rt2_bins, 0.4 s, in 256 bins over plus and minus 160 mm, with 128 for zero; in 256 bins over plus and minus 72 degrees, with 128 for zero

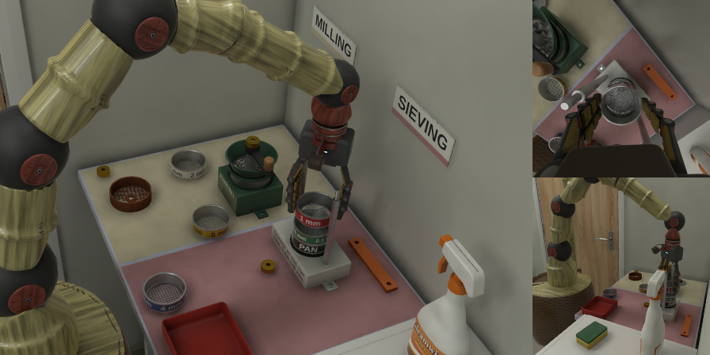R 609 17 141, -1 0 -100, 68 -73 0, 79. Camera -75 -809 1088, 43 64 -64, 86 -51 7

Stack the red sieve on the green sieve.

0 129 128 123 128 128 128 111
